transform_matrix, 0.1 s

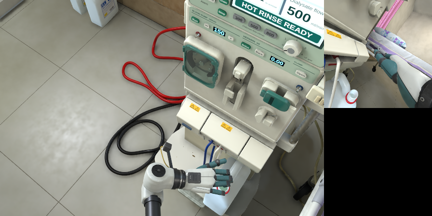R 333 -646 589, -6 -60 -80, -18 -78 60, 0, tips 65 95 80, 23 81 105, 6 84 111, -7 78 106, -33 69 91. Camera 55 -468 1662, 48 -2 -88, -14 -99 -5
matrix: 0.982 -0.181 -0.058 0.333 -0.179 -0.779 -0.602 -0.646 0.064 0.601 -0.797 0.589; gripper: 0.000; thumb: 0.065 0.095 0.080; index: 0.023 0.081 0.105; middle: 0.006 0.084 0.111; ring: -0.007 0.078 0.106; little: -0.033 0.069 0.091

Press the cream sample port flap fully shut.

matrix: 0.982 -0.181 -0.059 0.335 -0.179 -0.770 -0.613 -0.616 0.065 0.612 -0.788 0.592; thumb: 0.064 0.096 0.080; ring: -0.006 0.078 0.105
